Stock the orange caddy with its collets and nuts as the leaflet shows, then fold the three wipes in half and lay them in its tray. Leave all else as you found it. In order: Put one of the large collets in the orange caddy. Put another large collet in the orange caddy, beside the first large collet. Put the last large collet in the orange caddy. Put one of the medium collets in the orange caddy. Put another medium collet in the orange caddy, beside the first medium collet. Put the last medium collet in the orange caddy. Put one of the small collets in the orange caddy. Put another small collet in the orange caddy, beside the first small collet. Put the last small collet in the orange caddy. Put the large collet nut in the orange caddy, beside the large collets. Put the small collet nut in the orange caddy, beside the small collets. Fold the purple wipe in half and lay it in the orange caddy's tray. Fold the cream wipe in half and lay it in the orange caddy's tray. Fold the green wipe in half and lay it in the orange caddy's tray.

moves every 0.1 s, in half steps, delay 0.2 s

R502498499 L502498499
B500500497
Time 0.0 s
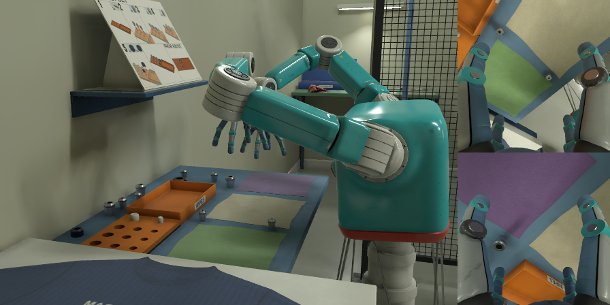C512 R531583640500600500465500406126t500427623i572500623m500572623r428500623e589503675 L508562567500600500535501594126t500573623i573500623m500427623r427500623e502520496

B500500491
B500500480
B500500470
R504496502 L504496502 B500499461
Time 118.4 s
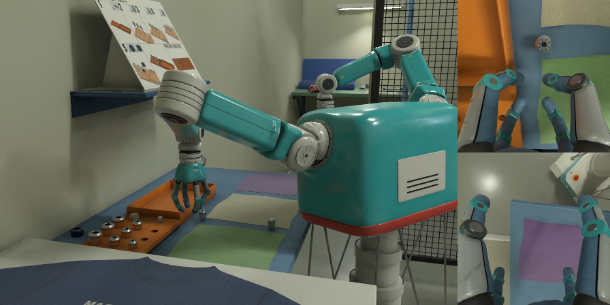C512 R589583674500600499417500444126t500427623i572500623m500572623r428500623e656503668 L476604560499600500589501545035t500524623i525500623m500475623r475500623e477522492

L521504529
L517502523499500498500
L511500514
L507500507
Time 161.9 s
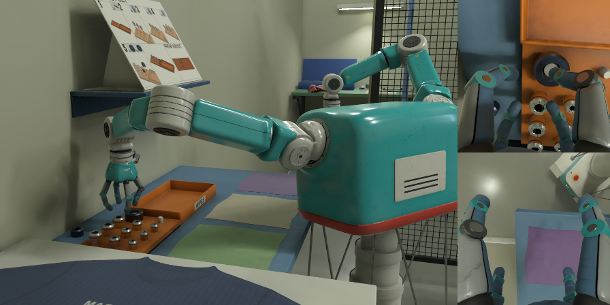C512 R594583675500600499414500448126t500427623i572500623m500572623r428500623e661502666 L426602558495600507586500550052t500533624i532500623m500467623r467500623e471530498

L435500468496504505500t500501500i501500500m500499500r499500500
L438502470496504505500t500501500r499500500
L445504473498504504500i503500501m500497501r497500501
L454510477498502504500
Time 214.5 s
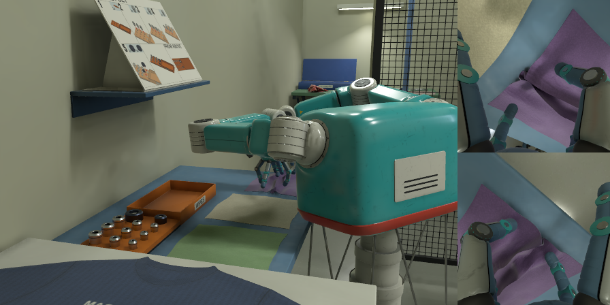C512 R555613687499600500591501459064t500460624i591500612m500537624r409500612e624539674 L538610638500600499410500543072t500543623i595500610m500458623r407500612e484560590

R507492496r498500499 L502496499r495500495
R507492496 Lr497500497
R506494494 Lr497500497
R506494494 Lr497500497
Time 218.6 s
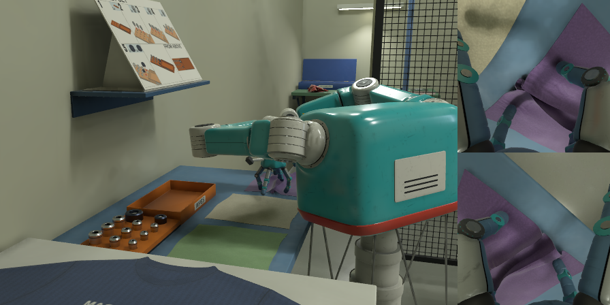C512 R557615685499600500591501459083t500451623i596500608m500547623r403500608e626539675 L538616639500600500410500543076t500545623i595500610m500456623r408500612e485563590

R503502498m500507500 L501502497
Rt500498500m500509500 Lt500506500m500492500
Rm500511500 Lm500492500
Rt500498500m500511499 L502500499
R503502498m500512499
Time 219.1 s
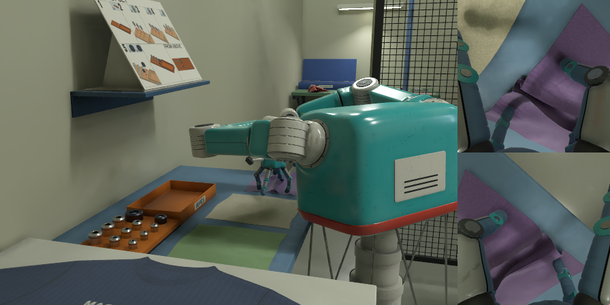C512 R557615685499600500591501459085t500449623i596500608m500548623r403500608e626539675 L538616639500600500410500543086t500551623i595500610m500451623r408500612e485563590

Rt500498500m500512499 L502502499t500505500m500492499
Rt500498500m500511499
Rt500497500m500510499 Lt500507500m500492499
Rt500497500m500509499 Lm500496500
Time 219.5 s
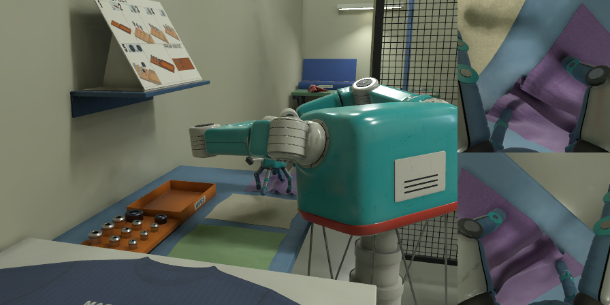C512 R557615685499600500591501459094t500447623i596500608m500555623r403500608e626539675 L538616639500600500410500543093t500553623i595500610m500447623r408500612e485564590

Rt500496500m500508499 Lt500508499m500500501
R502502499t500496500 L497500499t500508499m500502501
Rt500494500m500506499 Lt500510499m500501500
Rt500493500 Lm500501500
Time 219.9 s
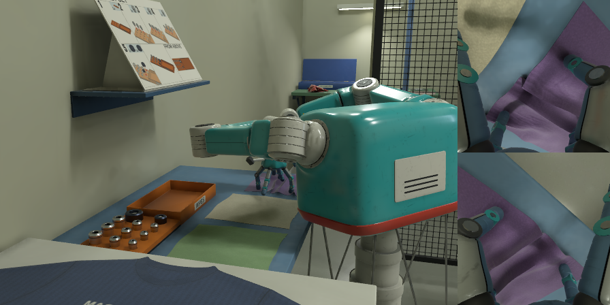C512 R557615684499600500591501459105t500444623i596500608m500563623r403500608e626539675 L539616639500600500410500543102t500556623i595500609m500440623r408500612e485563590

Rt500492499m500506499 L500502500t500506499m500499500
Rt500492499m500503499
Rt500490498m500503499 Lm500498501
Lt500504500m500496501
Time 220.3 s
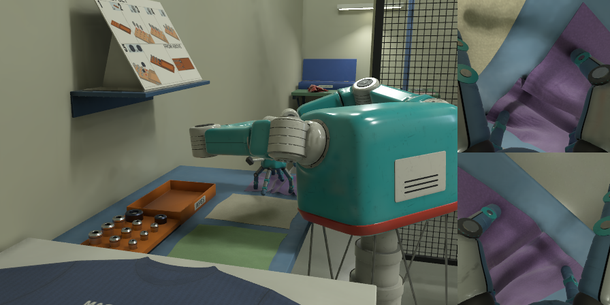C512 R558616684499600500591501459114t500440624i596500608m500568622r403500608e626539675 L538616639500600500410500543111t500564622i595500609m500440623r408500612e485564590

Rt500494499m500501500 Lm500495500
Lt500501501m500495500
Rt500498500m500501501 Lt500502500m500493499
Lm500493499
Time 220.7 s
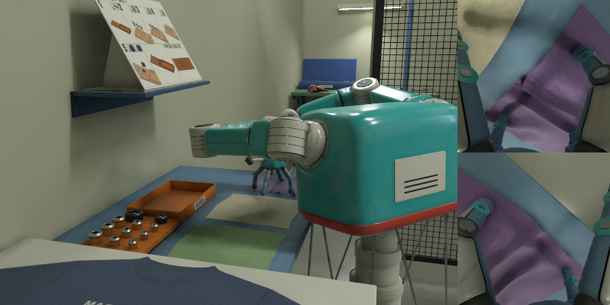C512 R557616685499600500591501459124t500431622i596500608m500569622r403500608e626539675 L538616639500600499410500543116t500568622i595500609m500438624r408500612e485564590

R500502500m500503500 Lm500492499
Rt500501501m500503500 L502500496t500503500m500491499
R502500499t500500501m500504500 Lm500491498
Rm500504500 L502502499t500504500m500492498
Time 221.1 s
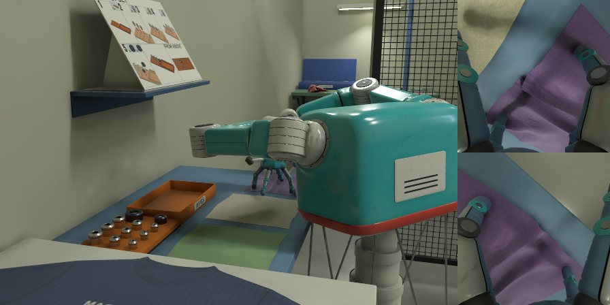C512 R557616685499600500591501459126t500429622i596500608m500569623r403500608e626539675 L538616639500600500410500543122t500569622i595500609m500433624r408500612e485564590

Rt500499501m500505500 Lm500494498
Rt500497500m500506499 Lm500495499
R502502499t500497500 Lt500501501m500501501
Rm500505498 Lt500500501m500504502
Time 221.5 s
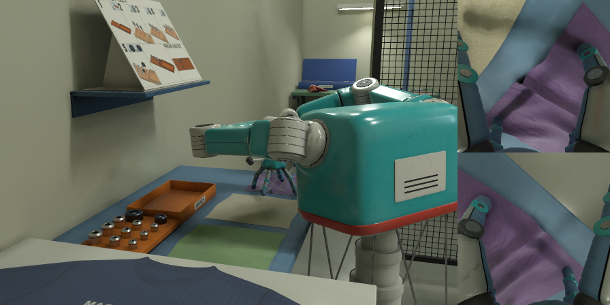C512 R557615685499600500591501459126t500429623i596500608m500571624r403500608e626539675 L538616639499600500410500543126t500572623i595500609m500424622r408500612e485564590

Rt500498500
Lm500503501
Lm500503501
Rm500502499
Rm500501499 Lt500501499
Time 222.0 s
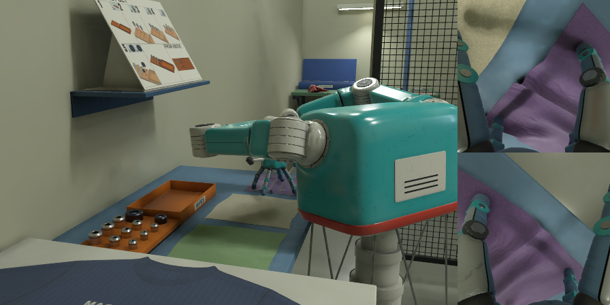C512 R557616684499600500591501459126t500427624i596500608m500575623r403500608e626539675 L538616639499600500410499543126t500572624i595500609m500426623r408500612e485563590

Rt500500499 Lm500503500
R500496500m500500499 L500498500
R500488500 L499488498m500503501
R500480500m500499500 L499480498
R501476497t500501500m500499501 L502476499m500499500
R501478497t500509500m500489501 L502478499t500491501i501500499m500509500r496500496
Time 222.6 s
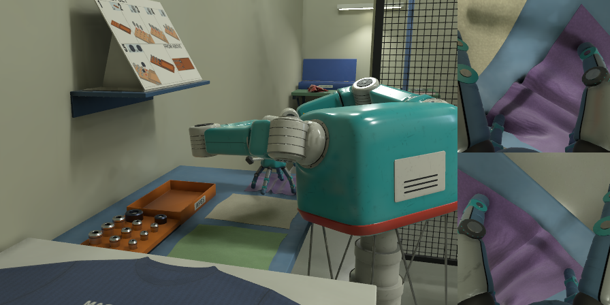C512 R557615685499600500591501459126t500427623i596500608m500574622r403500608e626539675 L538615639500600499410500543126t500572623i595500609m500429623r408500612e485563590

R502480499t500513500m500486501 L502482499t500487501m500512500
R502484499t500512500m500488500 L502486499t500488500m500511500
R501490497t500509500m500489500 L502490499t500492499m500510499
R499494498500502500500t500506500m500489500 L502492499500502500500t500495499m500511499
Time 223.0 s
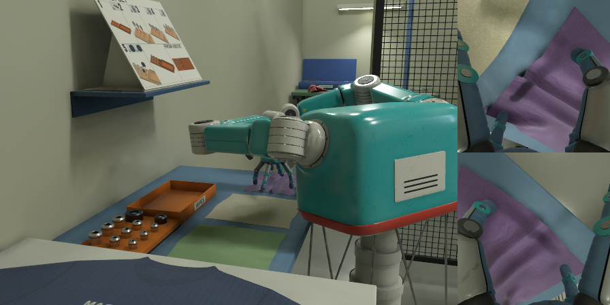C512 R557610685499600500591501459112t500437623i596500608m500563624r403500608e627536675 L538611639500600500410500543110t500562624i595500610m500438624r408500612e485561590

Rt500505500m500488500 Lt500496500m500511500
R501496497500502500500t500505500m500489500 L502498499500502500500t500495500m500512500
R502496496500504500500t500506500m500489500 L502498499500504500500t500493500m500512500
R502496496500506500500t500507500m500488500 L502498499500504500500t500492500m500512500
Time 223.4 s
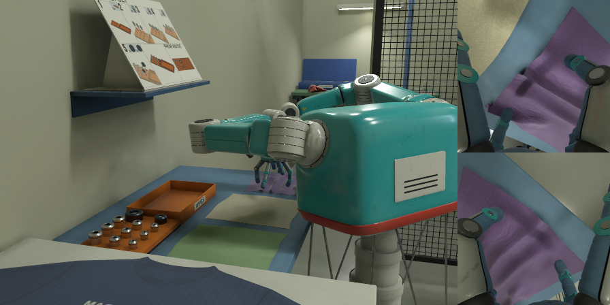C512 R557610685499600500591501458091t500446623i596500608m500550623r403500608e627536675 L538610639500600499410500544091t500555623i595500610m500450623r408500612e485560591

Rt500508500m500489500 L503498498500504500500t500491500m500506500
R501498497500504500500t500508500m500495500 L503498498500506500500t500492500m500505500
R501498494500506500500t500508500m500496500 L503498498500506500500t500493500m500504500
R501498494500506500500t500505500 L503496501500504500500t500499500m500502500
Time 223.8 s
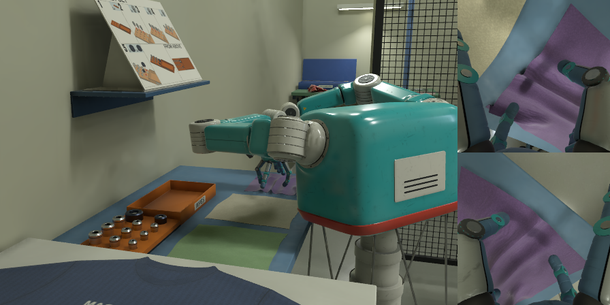C512 R557610684499600500589501455070t500454623i596500608m500537623r403500608e627536675 L539610639500600499412500547070t500545623i595500610m500462623r408500612e485560591

R501496497502506499500t500505499i498500501m500488497r501500501 L503496501501506502500t500493499i500500499m500511498r497500497
R501496497502506499500t500503500i499500500m500499500r501500500 L503498498503506501500t500497500i501500499m500501500r496500496
R501498494500506500500t500505500i501500499m500501500 L503498498502506499500t500495500i502500498
R501498494500506500500t500505499i501500500m500496499 L502496499500506500500t500496499m500504499r496500497
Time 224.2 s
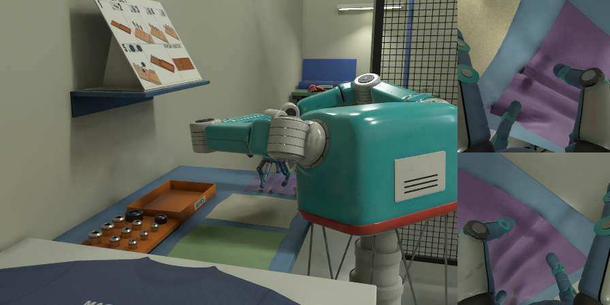C512 R557610683499600500587501451056t500461623i595500609m500531622r404500608e627535675 L539610639499600500414500551057t500539623i594500611m500468622r408500612e485560591

R502498496500506500500t500503500i501500500m500502500r498500498 L503496501500506500500t500489497i500500499m500515495r499500499
R502496496500506500500r498500498 L503498498500504500500t500499500i503500497m500498500r497500497
R501496497500506500500m500504501r498500498 L503498498500504500500
R500498496500506500500 L502498499500504500500t500504502i505500495
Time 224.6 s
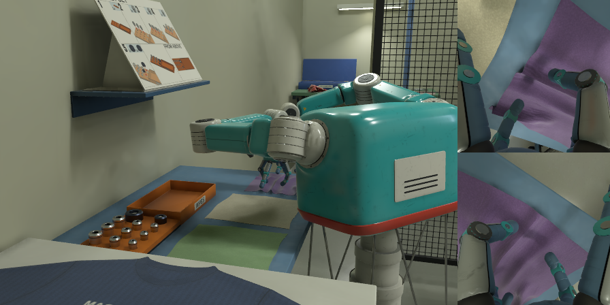C512 R558610683500600500585500447051t500466622i596500608m500531622r407500612e627535675 L540610639500600500416500554042t500531621i593500612m500475620r406500611e485560591

R500498496500504500500r498500498 L502498499500504500500i503500497
R502498496500504500500r498500498 L502498499500504500500i503500497
Rr498500498
R501496497500502500500 L502496499500502500500
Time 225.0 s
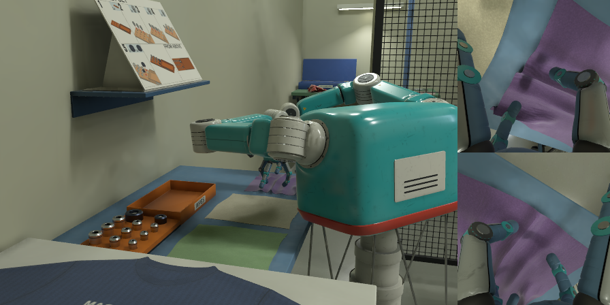C512 R557610682500600500582500443054t500466623i596500609m500534623r409500613e626535675 L540610639500600500418500557055t500534623i593500612m500466623r404500609e486560591

hold
R501498497r496500497 L502498499
R502500499 L502500499
R502504499 L502502499
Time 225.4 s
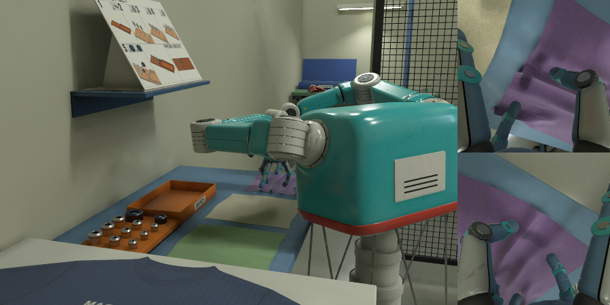C512 R557610682500600500582500442054t500466623i596500609m500534623r410500614e626535675 L540610639500600500418500558055t500534623i593500612m500466623r404500609e486560592

R500506500r497500497 L502506499
R502506499r497500497 L501508497
R502506499r497500497 L499508498
R501508497 L500508500
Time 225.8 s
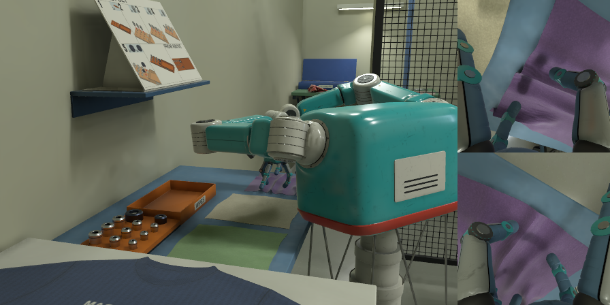C512 R557611682500600500582500442054t500466623i596500609m500534623r407500611e626535675 L540612639500600500418500558055t500534623i593500612m500466623r404500609e486561592

R499508498 L502508499
R502508499 L501508497
R502508499 L501508497
R501506497 L502506499
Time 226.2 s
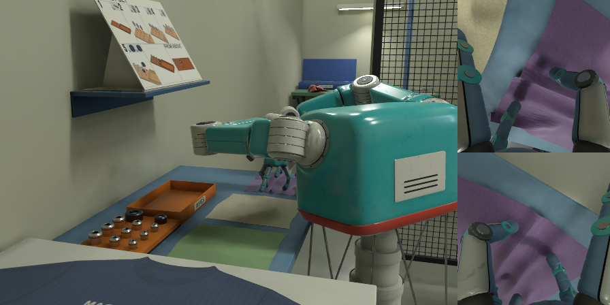C512 R557613682500600500582500442054t500466623i596500609m500534623r407500611e626537675 L540614639500600500418500558055t500534623i593500612m500466623r404500609e486562591

R501504497 L502504499
hold
hold
hold
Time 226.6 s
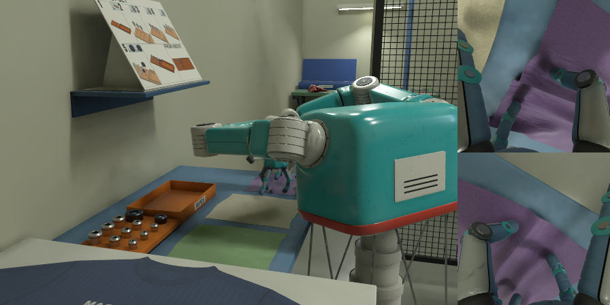C512 R558615682500600500582500442054t500466623i596500609m500534623r407500611e626538675 L540616639500600500418500558055t500534623i593500612m500466623r404500609e486563591

R500500500 L502500499
hold
L502502499
R502502499
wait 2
Rt500502500m500497500r497500497 Lt500497499m500502500
Rt500507499i498500501m500490498r499500499 Lt500493498i502500498m500509498r502500502
Rt500511497i495500504m500484496r502500501 L502502499t500488497i499500501m500516496r505500504
Rt500512497i493500505m500482495r504500503 L500502500t500488497i497500503m500517495r505500504
Ri494500504m500490497r504500503 Li496500503m500510497r505500504
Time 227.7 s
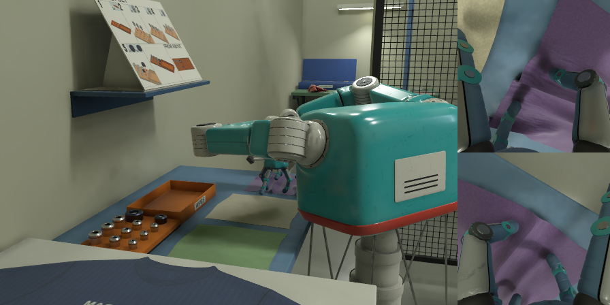C512 R558615682500600500582500442052t500467623i595500609m500533623r407500612e626538675 L540616639500600500418500558052t500533623i592500612m500467622r404500609e486563591

R501500497t500504500i497500502m500498500r503500502 L502500496t500496500i495500503m500502501r505500504
Rt500501501m500502502 L502500496t500499501m500498502r505500504
R502500499t500499502i504500498m500504503r498500498 L501502497t500501502i497500502m500496503r506500504
R502502499i506500496r495500496 Li497500501
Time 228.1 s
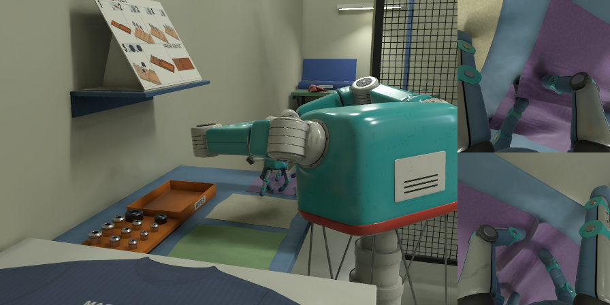C512 R557616682500600500582500442026t500478620i584500618m500517619r414500617e626538675 L540616639500600500418500558027t500522620i587500616m500482619r410500614e486564591

Ri507500495m500503502r493500495 Li499500500r501500501
Rt500498501m500503501r492500494 Li502500499m500497501r499500499
Rt500495501i504500496m500506501r494500496 L502502499t500504501i507500496m500495501r494500496
Rt500493502i506500495m500509502r491500493 Lt500507502i509500494m500492502r492500494
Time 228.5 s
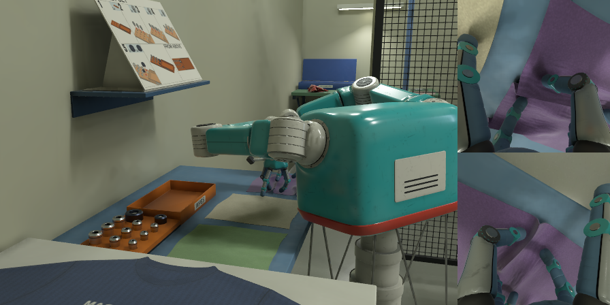C512 R557616682499600500582501442029t500478621i588500615m500520621r415500618e626538675 L540616639500600500418500558030t500522621i583500618m500479621r415500617e486563591

R501502497t500492502i506500495m500510502 Lt500508502i509500493m500491502r490500492
Rt500491502i506500494m500510502r494500495 Lt500508502m500491502
Rt500490502i503500497m500511502 Lt500509502m500491502
R502502499t500490502i502500498m500511502 Lt500509502m500491502
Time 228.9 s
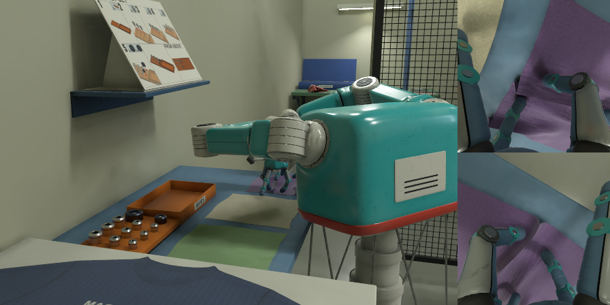C512 R557616682499600500582500442033t500477621i593500611m500523621r407500611e626538675 L540616639500600500418500558035t500524622i593500612m500476622r407500612e486563591

Rt500490503i503500497m500510503 Lt500510502m500490502
R500502500t500499501i502500498m500500501 Lt500507502m500493502
R500502500t500506499i500500499m500492498r502500501 L497502499t500501501m500501501r501500501
Rt500510497i497500502m500485495r505500504 Lt500495499i498500501m500508498r504500503
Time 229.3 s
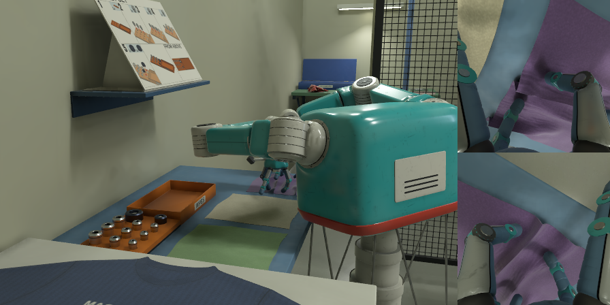C512 R558616682499600500582500442044t500471622i594500610m500528622r404500609e626538675 L540616639500600500418500558043t500528622i596500609m500472622r403500608e486563591

Rt500510497i496500504m500485495r505500504 Lt500491497i495500504m500515495r505500504
Rt500509497i496500503m500489496r505500504 L499502498t500490497i495500504m500516495r505500504
Rt500506499i497500502m500496500r505500504 Lt500491497i495500504m500511496r505500504
Rt500492504i508500493m500512506r495500496 Lt500494499i495500504m500505499r505500504
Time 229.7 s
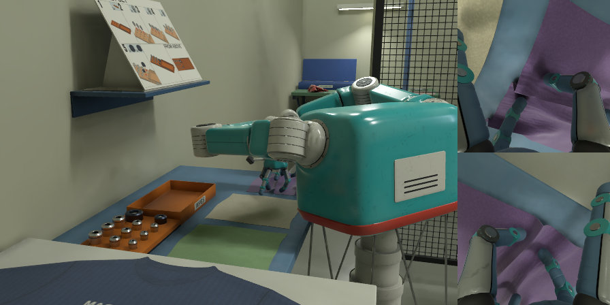C512 R557616682499600500582500442022t500479620i589500615m500515618r408500612e626538675 L540616639500600500418500558029t500523621i593500611m500481620r407500611e486563591

Rt500489505i507500494m500514506 Lt500509504i505500495m500487505r495500496
Rt500488505i508500494r494500495 Lt500510505i507500494
R500500500t500488503m500509502
Rt500488503m500508502 Lt500508503m500493502
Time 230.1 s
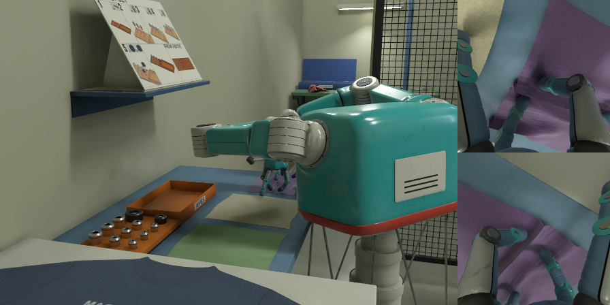C512 R558616682500600500582500442030t500478622i594500610m500522622r405500610e626538675 L540616639500600500418500558028t500520621i593500611m500479621r407500611e486564591

Rt500488503 Lt500509503m500495502
Rm500506502 Lt500509502m500495502r499500499
Rm500506501 Lt500510502m500495502
Rt500491502m500506501 Lt500509502m500495502
Lt500508502m500494502
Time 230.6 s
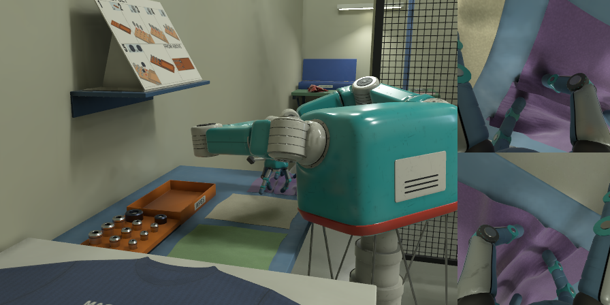C512 R558615682500600500582500442038t500474623i596500609m500525623r404500609e626538675 L541616639500600500419500558034t500523622i596500608m500476622r404500609e486563591

hold
Lt500507502
Rt500499500m500501500 Lt500503501m500499501
Rt500505498i498500501m500493498r501500501 Lt500496499i499500501m500507498r502500502
R498502501t500510497i495500504m500487496r504500503 Lt500491497i496500503m500513495r505500504
Rt500512496i495500504m500483494r505500504 Lt500489496i495500504m500516493r505500504
Ri495500504r505500504 Lt500490497i495500504m500513495r505500504
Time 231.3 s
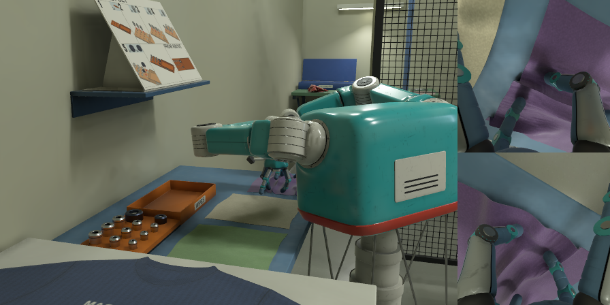C512 R558615682500600500582500442040t500474623i596500609m500527622r404500609e626538675 L540616639500600500419500558037t500526623i596500608m500476623r404500609e486563591

Rt500508497i495500504m500492497r505500504 Lt500493498i495500504r505500504
R502498499t500505499i495500504m500495499r505500504 Lt500496499i495500504m500504499r505500504
Ri494500504m500497500r506500504 Lt500507504i506500496m500490506r494500495
Rt500503500i494500504m500497500r506500504 Lt500504503i505500496m500495504r494500495
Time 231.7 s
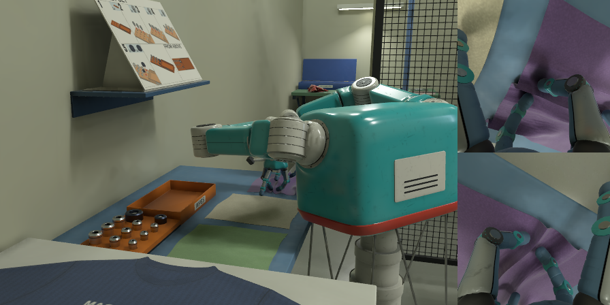C512 R557616682500600500582500442011t500486618i589500614m500511617r411500614e625538675 L540617639500600500418500558009t500514619i590500614m500492617r411500614e486564591

Rt500503500i494500503m500497500r506500504 Lt500498500i499500500m500503500r500500499
Rt500504500i494500503m500496500r506500503 Lt500494498m500511495r505500504
Ri495500503m500496499r504500502 Lt500494498i496500503
Ri494500503m500498500 Lt500505504i508500493m500490505r494500496
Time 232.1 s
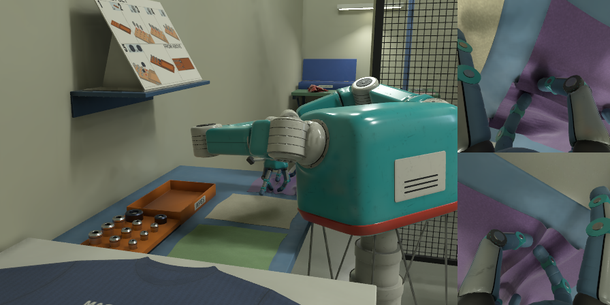C512 R557616682500600500582500442005t500490619i583500618m500508617r416500618e626538675 L540616639500600500418500558014t500515620i591500613m500488620r407500611e486564591

Rt500502501m500499501r504500502 Lt500506503m500491505
R501500497t500500501i498500501m500502502r504500502 L502500499t500501501i508500494m500498502r497500497
Rt500499502i502500499m500503503r503500501 L500504500t500498499i502500499m500507497r503500502
R502502499i505500497m500503503r498500499 Lt500498500i497500502m500506498r505500504
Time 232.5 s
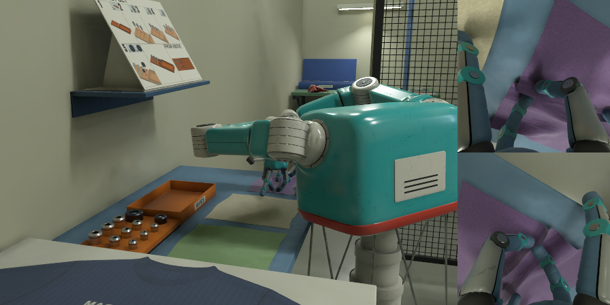C512 R557616682500600500582500442001t500492620i576500622m500506618r420500620e626538675 L540616639500600500418500558011t500513621i591500613m500488621r406500610e486564591

R502504499t500498502i507500496m500503502r495500497 Lt500500501i495500503m500502500r504500503
Rt500497502i508500495m500503502r493500496 Lt500502502m500498502r501500501
Ri508500496r493500496 Lt500498500m500503499
R502504499t500495503i512500492m500505503r487500491 Lt500496499i502500499m500506497r500500499
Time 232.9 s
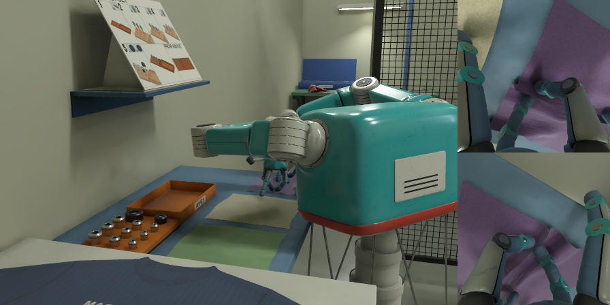C512 R557616682499600500582500442002t500493620i580500620m500508620r419500619e626538675 L540617639500600500418500558004t500511620i587500616m500494619r412500616e486564591

R502502499t500497502i510500492m500502501 Lt500494498i502500499m500509495r501500501
Rt500501500i504500496m500497499r496500497 Lt500494498i501500499r502500501
Rt500503499i499500501m500494497r503500502 Lm500507496r505500503
Ri497500503r506500505 Lr504500502
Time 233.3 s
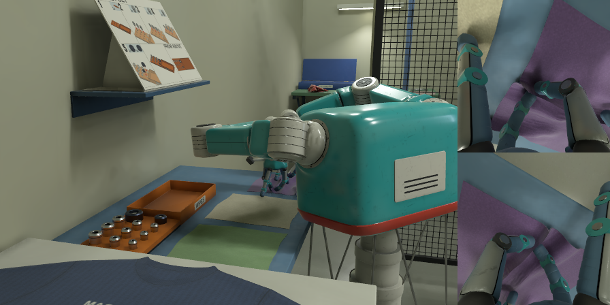C512 R557616682500600500582500442002t500493620i592500612m500508620r406500610e626538675 L540617639500600500418500558001t500510620i585500617m500496619r414500616e486564591

Rt500505498i496500503m500491495r505500504 Lt500494497i497500502r504500502
Rt500505497i496500503m500490494r505500504 L504502495i496500503m500508495r504500502
Rt500506497i497500502 Lr505500502
R503504498r503500502 Li499500500r504500502
